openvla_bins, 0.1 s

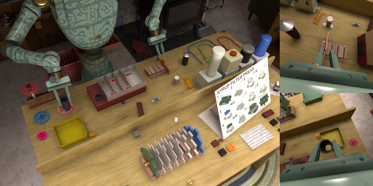R -374 42 1205, 22 93 28, -91 30 -27, 39. L 139 -260 1585, 29 92 27, -88 37 -31, 21. Base. Camera 1185, 1 -62 -78

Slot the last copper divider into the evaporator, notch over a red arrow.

128 128 128 128 128 128 67 131 136 131 128 128 128 48 128 128 128
